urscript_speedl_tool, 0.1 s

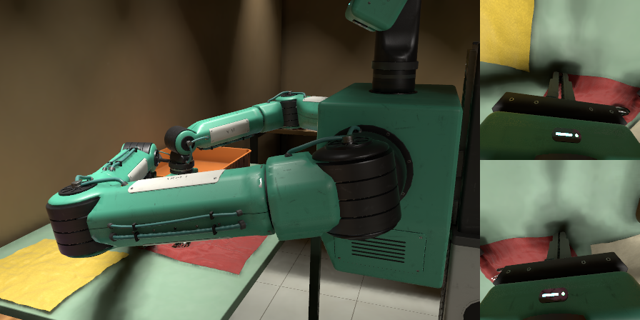R -164 475 1219, -2 100 0, 38 0 93, 2. L -236 475 1039, -1 100 1, 37 0 93, 6. Base. Camera 489, 0 26 97, 100 1 0

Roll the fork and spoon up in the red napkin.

speedl(in_tool([-0.039, 0.005, -0.067, 0.01, 0.26, 0.00]), a=5) # right
rq_move(247) # right
speedl(in_tool([-0.037, -0.006, -0.058, -0.01, 0.34, 0.00]), a=5) # left
rq_move(243) # left
set_base([0.000, 0.000, 0.00])
